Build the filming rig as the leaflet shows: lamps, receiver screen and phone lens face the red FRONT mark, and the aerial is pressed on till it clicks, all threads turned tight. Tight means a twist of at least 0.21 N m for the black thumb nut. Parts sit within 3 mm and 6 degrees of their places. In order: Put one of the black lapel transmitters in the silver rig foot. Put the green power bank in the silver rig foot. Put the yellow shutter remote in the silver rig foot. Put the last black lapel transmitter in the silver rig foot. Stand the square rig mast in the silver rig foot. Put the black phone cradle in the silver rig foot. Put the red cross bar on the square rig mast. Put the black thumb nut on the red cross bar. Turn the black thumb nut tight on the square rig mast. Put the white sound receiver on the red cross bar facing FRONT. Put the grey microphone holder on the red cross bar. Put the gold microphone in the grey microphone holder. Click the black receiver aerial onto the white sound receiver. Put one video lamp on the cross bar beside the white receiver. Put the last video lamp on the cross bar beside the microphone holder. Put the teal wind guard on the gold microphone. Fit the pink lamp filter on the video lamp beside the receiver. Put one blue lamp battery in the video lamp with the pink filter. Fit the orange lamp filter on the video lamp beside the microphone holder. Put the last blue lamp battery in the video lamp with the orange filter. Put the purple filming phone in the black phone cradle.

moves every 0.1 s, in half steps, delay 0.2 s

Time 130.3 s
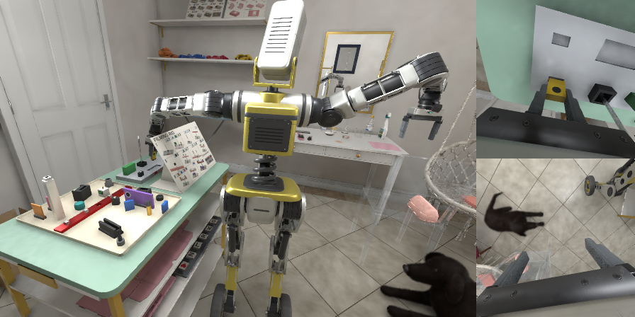C522 R699558478500600500401500514110e646491430 L370626567480598506472500404033e413542506

L498512499
L500510500
L500510500
L500508500
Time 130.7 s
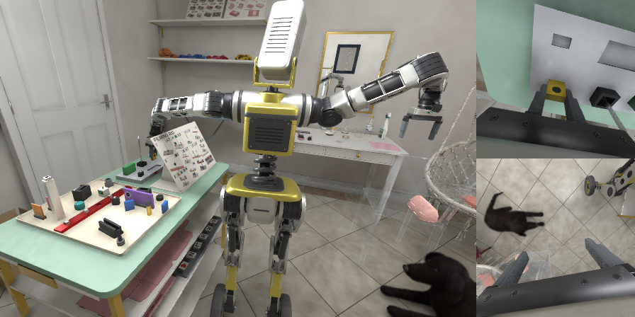C522 R699558478500600500401500514110e646491430 L371628567480598506472500404033e414543508

hold
hold
L500502500500500500510
L500502500500500500508
